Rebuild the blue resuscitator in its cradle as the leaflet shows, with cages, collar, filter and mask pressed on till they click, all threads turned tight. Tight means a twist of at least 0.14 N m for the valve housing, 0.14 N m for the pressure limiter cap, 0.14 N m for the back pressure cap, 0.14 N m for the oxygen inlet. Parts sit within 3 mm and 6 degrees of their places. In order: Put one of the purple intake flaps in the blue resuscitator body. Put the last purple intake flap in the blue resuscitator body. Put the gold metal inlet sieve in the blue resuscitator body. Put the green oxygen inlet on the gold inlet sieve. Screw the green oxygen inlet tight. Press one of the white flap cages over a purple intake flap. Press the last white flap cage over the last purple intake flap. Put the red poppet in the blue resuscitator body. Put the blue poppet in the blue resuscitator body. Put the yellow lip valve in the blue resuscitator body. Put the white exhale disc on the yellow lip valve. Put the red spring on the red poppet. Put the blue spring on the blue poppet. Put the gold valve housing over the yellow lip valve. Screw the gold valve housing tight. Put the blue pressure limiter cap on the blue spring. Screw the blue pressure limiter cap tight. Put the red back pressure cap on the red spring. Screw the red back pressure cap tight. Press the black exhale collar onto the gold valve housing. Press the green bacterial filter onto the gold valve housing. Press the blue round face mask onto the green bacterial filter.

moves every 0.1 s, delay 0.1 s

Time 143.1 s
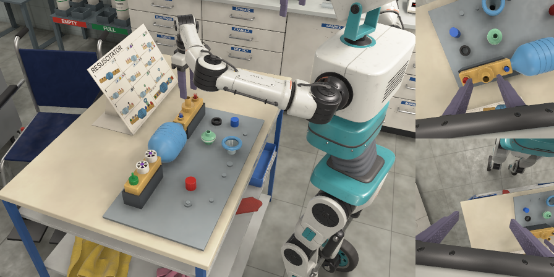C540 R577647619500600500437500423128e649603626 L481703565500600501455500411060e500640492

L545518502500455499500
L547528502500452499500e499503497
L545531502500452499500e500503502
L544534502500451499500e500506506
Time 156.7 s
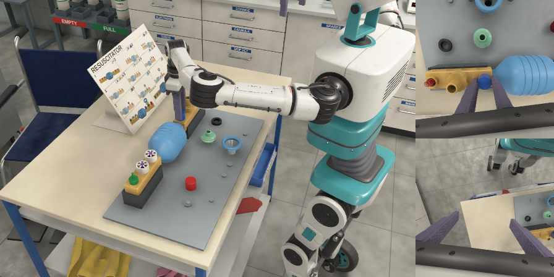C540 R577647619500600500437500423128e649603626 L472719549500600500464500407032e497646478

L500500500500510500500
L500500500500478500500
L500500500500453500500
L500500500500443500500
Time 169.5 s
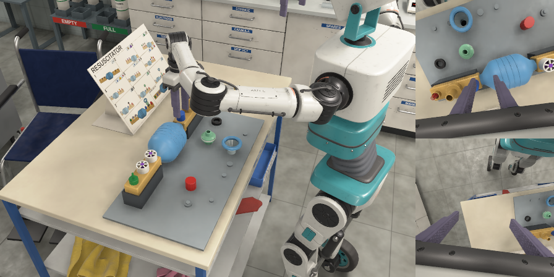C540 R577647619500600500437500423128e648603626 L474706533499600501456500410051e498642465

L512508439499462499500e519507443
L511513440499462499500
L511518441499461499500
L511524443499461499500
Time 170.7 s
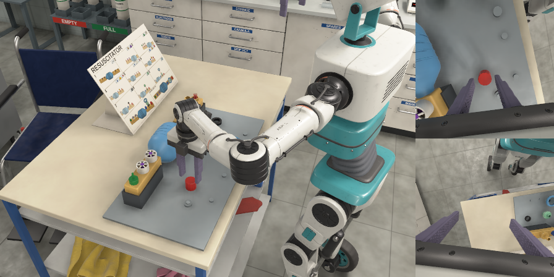C540 R577647619500600500437500423128e649603626 L483732482500600500585500447051e522655418

hold
L501508500
L501516500
L500517500
L500512500
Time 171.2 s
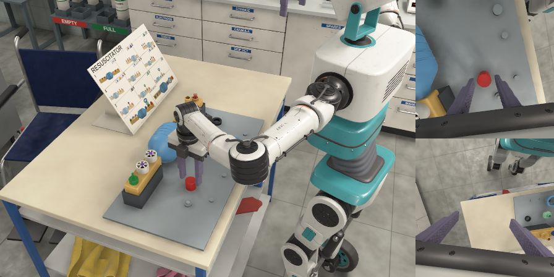C540 R577647619500600500437500423128e649603626 L483736481500600500584500446051e522655418

L500506500
hold
hold
L500500500500500500478
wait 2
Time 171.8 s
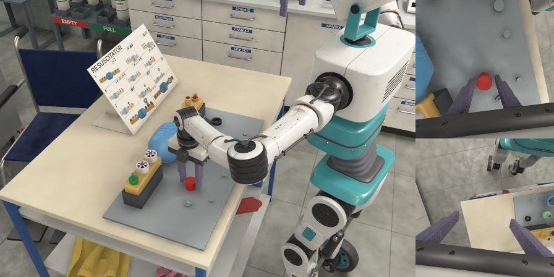C540 R577647619500600500437500423128e649603626 L483739481500600500584500446051e521655418

hold
hold
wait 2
L500500501500500500493
L500500501500500500504
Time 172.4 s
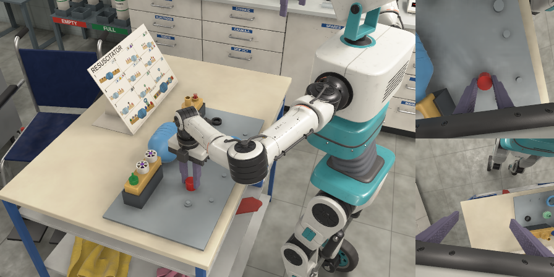C540 R577647619500600500437500423128e649603626 L483739481500600500584500446035e521655418

L500500500
hold
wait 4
L500493500
L500485502500498500500
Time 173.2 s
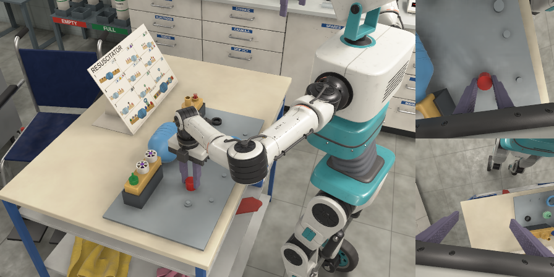C540 R577647619500600500437500423128e649603626 L483739481500600500584500446035e521655418

L500478512500486500500
L499474525500473500500
L499471541499461500500e476490526
L499470552500453500500e470483536
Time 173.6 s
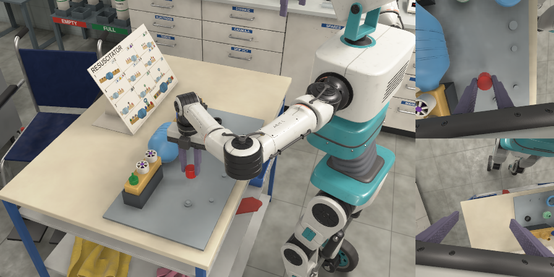C540 R577647619500600500437500423128e649603626 L483728489500600500596500472035e519654421

L499471557500449500500
L499472558500448500500
L500475559500449500500
L500477560501449501500
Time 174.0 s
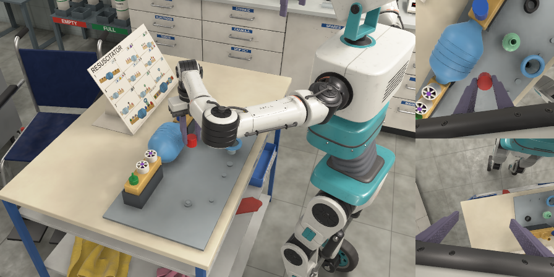C540 R577647619500600500437500423128e649603626 L483716514500600499589500546035e505647440

L499478560501448501500e485481554
L499479561501448500500e490479556
L499481562501448500500
L499484562500449501500
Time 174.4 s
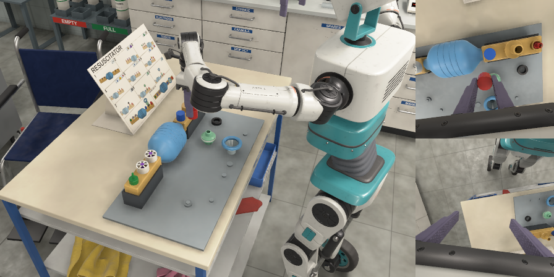C540 R577647619500600500437500423128e649603626 L484706541501600500530500595035e499638464

L499487563500449501500
L500492563501449501500
L499501557501449501500
L499510549500450501500
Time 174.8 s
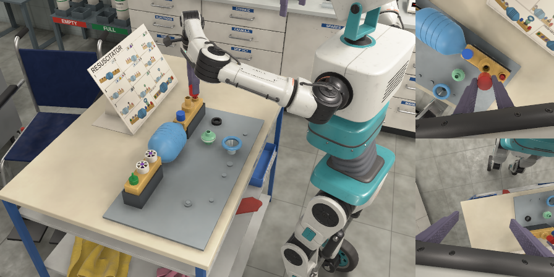C540 R577647619500600500437500423128e649602626 L484701568501600500455501589035e501634492

L499518532500458501500
L499520516501469501500
L498513504501482501500
L499505500
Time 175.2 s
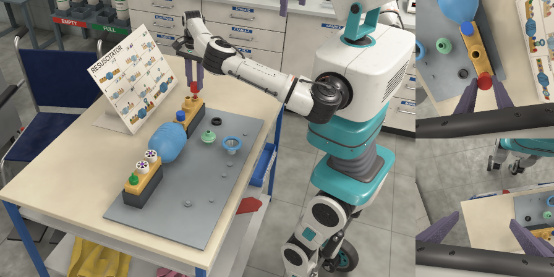C540 R577647619500600500437500423128e649602626 L484708580500600500414500552035e506638508

L500501500
hold
L500501500
L500506500
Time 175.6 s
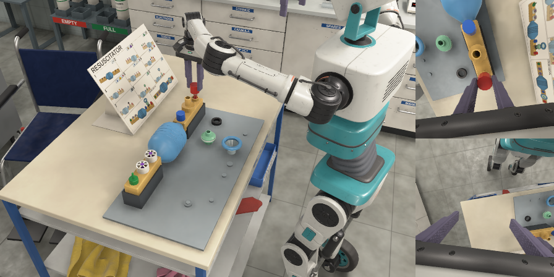C540 R577647619500600500437500423128e649603626 L484709580500600500413500550035e506638509

L500511500
L500514500
L500513500
L500510500
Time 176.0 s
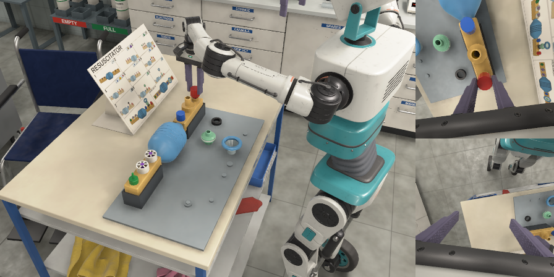C540 R577647619500600500437500423128e649603626 L484714581500600500413500550035e506640509

L500507500
L500506500
L500506500500504500500
L500504500500524500500
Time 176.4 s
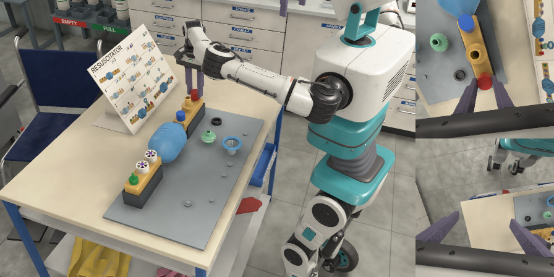C540 R577647619500600500437500423128e649603626 L484717581500600500414500550035e505642509

L500502500500546500500
L500502500500557500500
L500502500500559500500
L500502500500559500500
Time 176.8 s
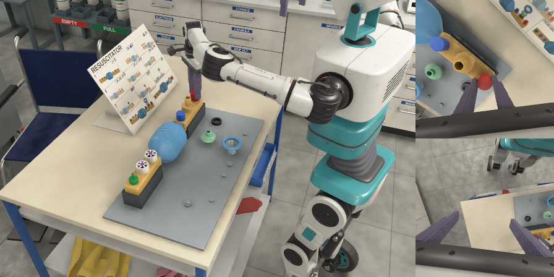C540 R577647619500600500437500423128e649603626 L484717580500600500464500593035e505643509

L500502500500559500500
L500502500500559500500e499502500
L500502500500559500500
L500502500500558500500
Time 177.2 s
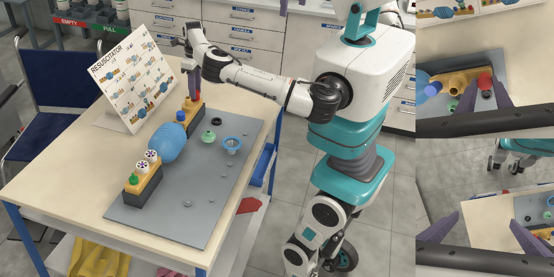C540 R577647619500600500437500423128e649602626 L484717580500600500549500587035e504645508

L500502501500558500500
L500502501500559500500
L500502501500559500500
L500502501500559500500
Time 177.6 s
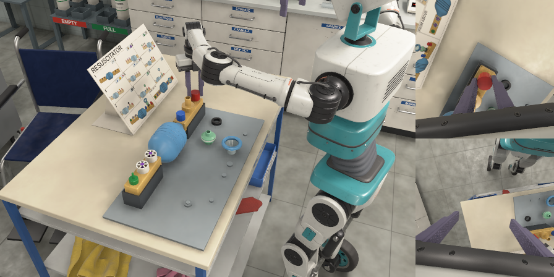C540 R577647619500600500437500423128e649602626 L484717580500600500598500518035e504646508

L500502501500559500500
L500502501500559500500
L500502501500559500500
L500502501500559500500
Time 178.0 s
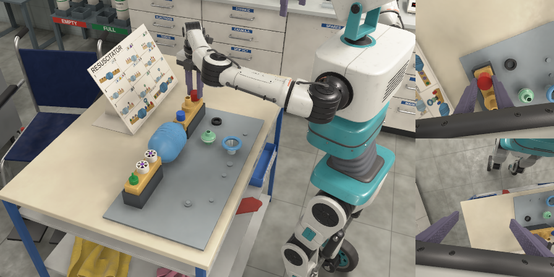C540 R577647619500600500437500423128e649602626 L484717580500600500577500436035e504647508

L500502501500559500500
L500502501500559500500
L500502500500559500500e500500501
L500502500500558500500
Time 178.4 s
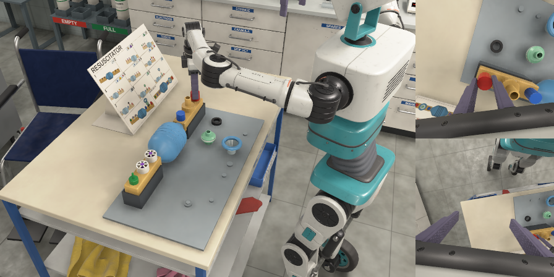C540 R577647619500600500437500423128e649602626 L484717580500600500499500400035e504648508

L500502500500555500510
L500502500500536500500
L500502500500510500500
L500502500500479500500
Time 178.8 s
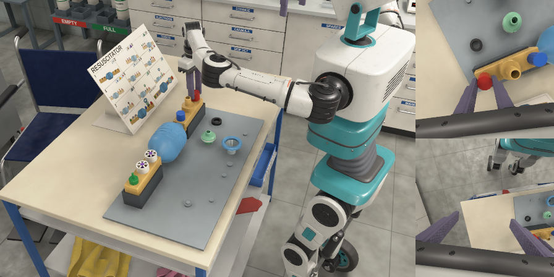C540 R577647619500600500437500423128e649603626 L484717580500600500440500420035e504648508

L500501500500454500500
L500499500500443500500
L500499500500442501500
L500500500500441500500
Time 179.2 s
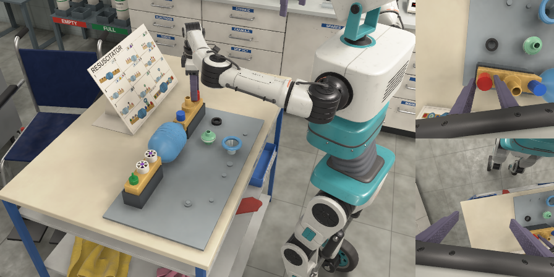C540 R577647619500600500437500423128e649603626 L484718580500600500503500400045e504649508

L500500500500441500500e501494500
L500500500500441500500
L500499501500442500500
L500500500500442500500
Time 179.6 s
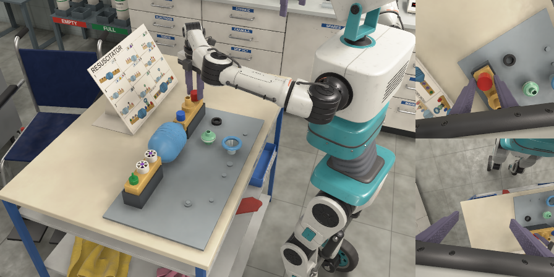C540 R577647619500600500437500423128e648603626 L484718580500600500580500439045e504647508

L500500500500441500500
L500500500500441500500
L500500500500441500500
L500500500500441501500
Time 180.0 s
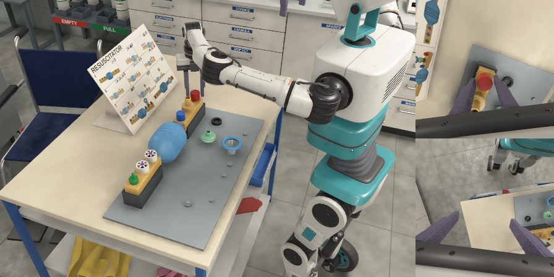C540 R577647619500600500437500423128e648603626 L484718581500600500597500523045e504646508

L500500500500441501500
L500500500500442500500
L500500500500442500500
L500500500500441500500
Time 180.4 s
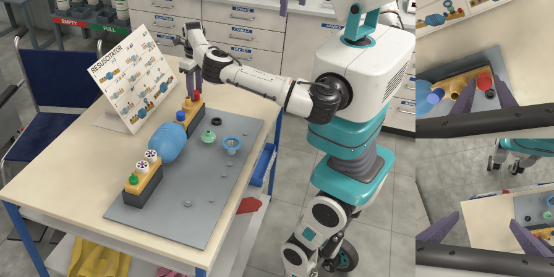C540 R577647619500600500437500423128e648603626 L484718581500600500543500590045e505645508

L500500500500441500500e501495500
L500500500500441500500
L500500500500442500500
L500500500500442500500
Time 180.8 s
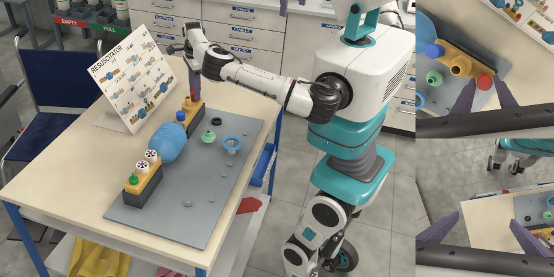C540 R577647619500600500437500423128e649603626 L484718581500600500457500590045e505643509

L500500500500445500484
L500500500500465500500
L500500500500486500500
hold
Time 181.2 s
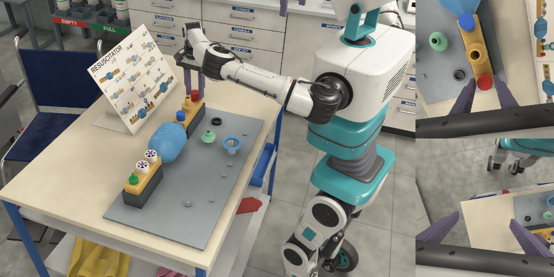C540 R577647619500600500437500423128e649603626 L484718581500600500411500547045e505643509

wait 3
L500500500500500500492
hold
hold
L500500500500525500500
L500500500500549500500
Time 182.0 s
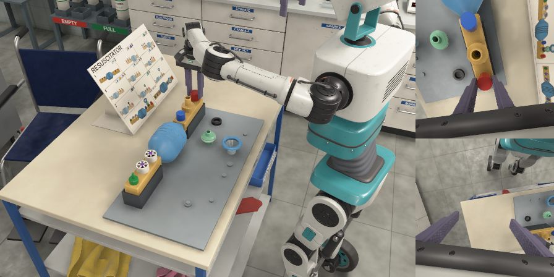C540 R577647619500600500437500423128e649603626 L484718581500600500411500545036e505642509

L500500500500558500500
L500500500500559500500
L500500500500559500500
L500500500500559500500
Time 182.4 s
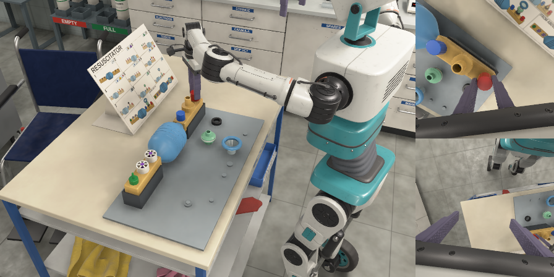C540 R577647619500600500437500423128e649603626 L484718581500600500471500596036e505644508

L500500500500559500500e500500500
L500500500500559500500
L500500500500559500500
L500500500500559500500
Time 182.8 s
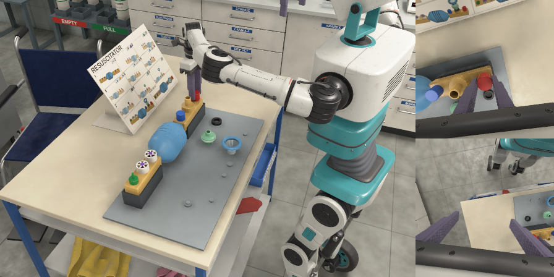C540 R577647619500600500437500423128e649602626 L484718580500600500557500582036e504645508

L500500500500559500500
L500500501500559500500
L500500501500559500500
L500500501500559500500
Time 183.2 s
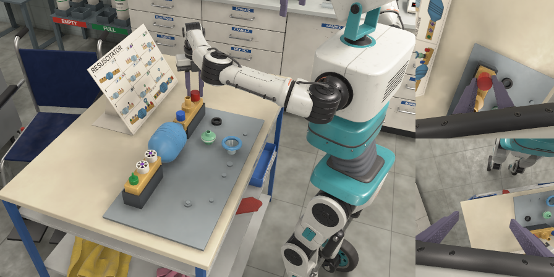C540 R577647619500600500437500423128e649603626 L484718580500600500600500508036e504646508

L500500500500559500500
L500500500500559500500
L501500500500559500500
L501500501500559500500
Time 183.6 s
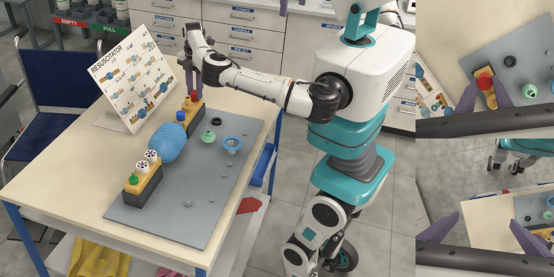C540 R577647619500600500437500423128e649603626 L484718580500600500569500427036e504648508

L501500501500559500500
L500500501500559500500
L500500500500559500500
L500500500500555500510e500498500
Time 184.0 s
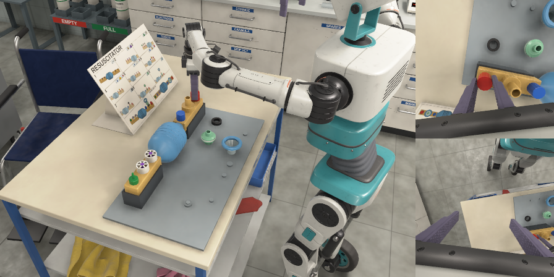C540 R577647619500600500437500423128e649603626 L484718580500600500487500401036e504649508

L500500500500535500509
L500500500500510500500
L500500500500479500500
L500500500500454500500
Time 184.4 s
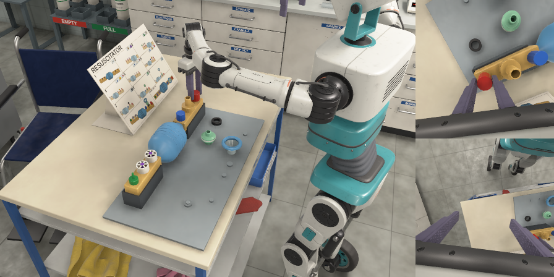C540 R577647619500600500437500423128e649603626 L484718581500600500439500421046e504648508

L500500500500443500500
L500500500500441500500
L500500500500441500500
L500500500500441500500
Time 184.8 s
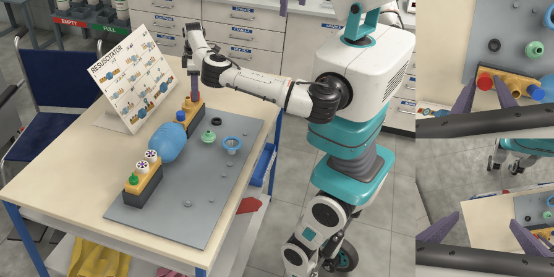C540 R577647619500600500437500423128e649603626 L484718581500600500512500401045e504648508

L500500500500441500500
L500500500500441500500
L500500500500441500500e501494500
L500500500500441500500
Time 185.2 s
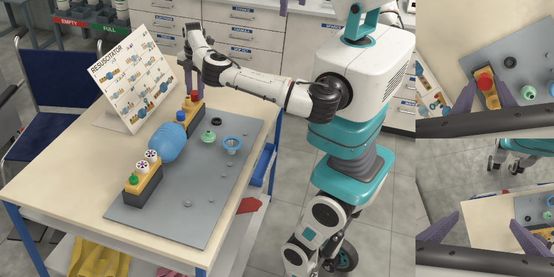C540 R577647619500600500437500423128e649603626 L484718580500600500585500447045e504648508

L500500500500441500500
L500500500500441500500
L500500500500441501500
L500500500500441501500
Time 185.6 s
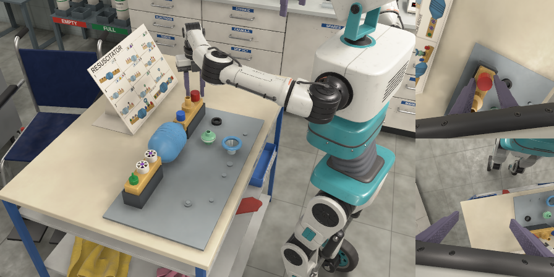C540 R577647619500600500437500423128e649603626 L484718581501600500594500533045e505646509

L500500500500441500500
L500500500500441500500
L500500500500441500500
L500500500500442500500
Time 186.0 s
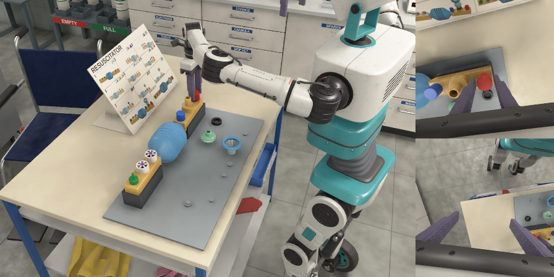C540 R577647619500600500437500423128e649603626 L484718581500600500533500594045e505645509

L500500500500441500500
L500500500500441500500
L500500500500441500500e501494502
L500499500500445500485
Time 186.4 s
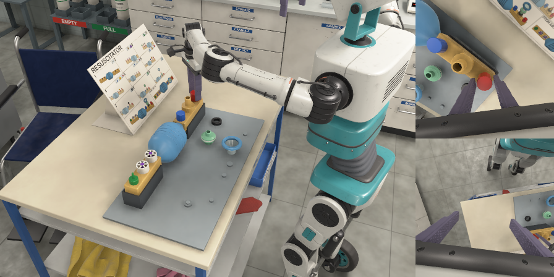C540 R577647619500600500437500423128e649603626 L484718581500600500447500585045e505644509

L500500500500465500500
L500500500500490500500
L500500500500521500500
L500500500500547500500
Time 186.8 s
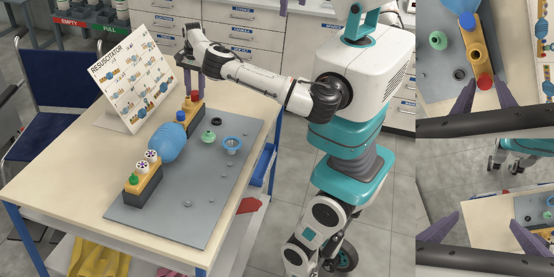C540 R577647619500600500437500423128e649603626 L484718581500600500412500548045e505642509

L500501499500557500500
L500501500500559500500
L500501500500559500492
L500501500500559500500
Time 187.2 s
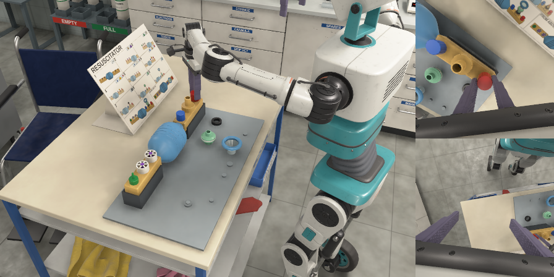C540 R577647619500600500437500423128e649603626 L484718581500600500471500596036e505644508

L500501500500559500500
L500501500500559500500
L500501500500559500500
L500501501500559500500
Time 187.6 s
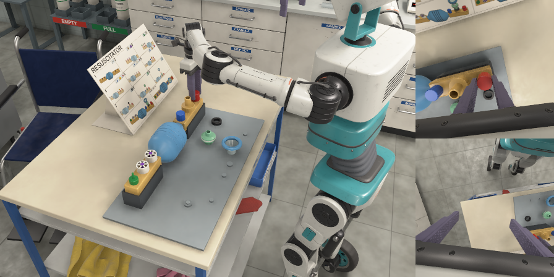C540 R577647619500600500437500423128e649603626 L484718580500600500556500583036e504646508

L500501501500559500500
L500501501500559500500
L500501501500559500500
L500501501500559500500
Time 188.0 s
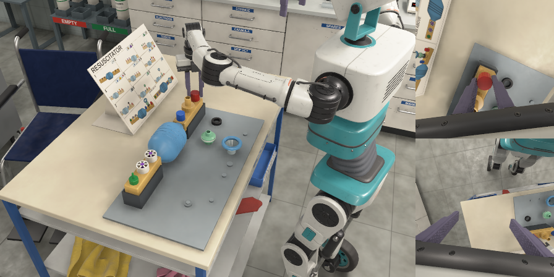C540 R577647619500600500437500423128e649603626 L484718580500600500600500508036e504647508

L501501501500559500500e500500501
L501501501500559500500
L501501501500559500500
L501501501500559499500
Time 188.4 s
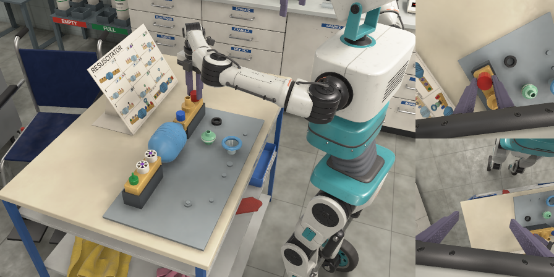C540 R577647619500600500437500423128e649603626 L484718580500600500569500428036e504647508

L501501501500559499500
L501500501500559500500
L501500500500559500500
L501500500500555500500
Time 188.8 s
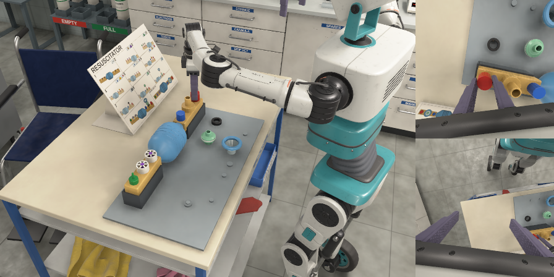C540 R577647619500600500437500423128e649603626 L484718581500600500487500401036e504649508

L501500500500535500500
hold
hold
hold
